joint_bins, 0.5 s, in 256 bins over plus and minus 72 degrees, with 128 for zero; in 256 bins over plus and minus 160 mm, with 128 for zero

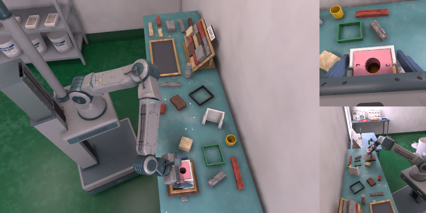R joints 28 60 -72 101 107 83 68, 364 -544 106, 69 -21 -69, -30 -95 0, 106. Torso joints 437. Base. Camera 192 -749 1019, 18 51 -84, 92 -39 -4

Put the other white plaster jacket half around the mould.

127 122 122 129 121 131 131 245 128 128 128 128
